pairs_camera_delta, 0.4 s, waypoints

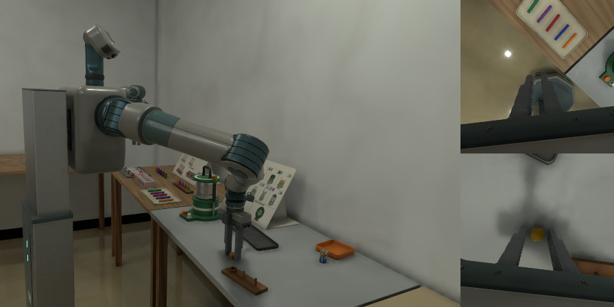R 9 363 1313, -4 99 16, 63 15 -76, 42. L -485 -56 1887, -5 99 16, 98 8 -18, 16. Base. Camera 1348, 4 -99 -16

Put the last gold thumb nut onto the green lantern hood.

R: position x=+0 y=+0 z=+1 grip=-40 | L: position x=+0 y=+0 z=+0 | base forward=+0 left=+0 turn_left=+0.0
